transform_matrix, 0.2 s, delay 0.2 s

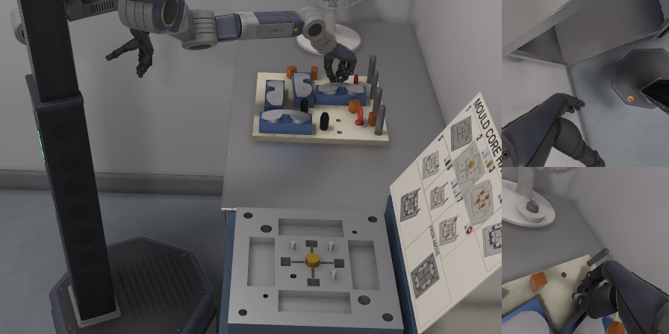R 661 -31 59, 0 0 -100, 100 9 0, 2, tips 16 36 123, 23 53 125, 6 55 125, -10 40 62, -21 40 56. L 117 258 63, -67 14 -73, -75 -9 66, 96, tips 15 12 123, 21 -106 124, 4 -106 125, -13 -107 122, -28 -104 102. Base. Camera -244 -1524 1087, 31 72 -62, 92 -39 1
right matrix: -0.092 0.996 0.004 0.661 0.996 0.092 -0.004 -0.031 -0.004 0.004 -1.000 0.059; gripper: 0.002; thumb: 0.016 0.036 0.123; index: 0.023 0.053 0.125; middle: 0.006 0.055 0.125; ring: -0.010 0.040 0.062; little: -0.021 0.040 0.056
left matrix: -0.023 -0.745 -0.667 0.117 -0.986 -0.091 0.136 0.258 -0.162 0.661 -0.733 0.063; gripper: 0.096; thumb: 0.015 0.012 0.123; index: 0.021 -0.106 0.124; middle: 0.004 -0.106 0.125; ring: -0.013 -0.107 0.122; little: -0.028 -0.104 0.102
base: 0.000 0.000 0.000

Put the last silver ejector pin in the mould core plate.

right matrix: -0.026 1.000 0.005 0.643 1.000 0.026 -0.005 -0.055 -0.005 0.005 -1.000 0.127; gripper: 0.000; thumb: 0.016 0.046 0.120; index: 0.022 0.047 0.123; middle: 0.006 0.049 0.122; ring: -0.010 0.041 0.058; little: -0.021 0.041 0.054
left matrix: -0.023 -0.746 -0.666 0.117 -0.986 -0.092 0.137 0.258 -0.163 0.660 -0.733 0.063
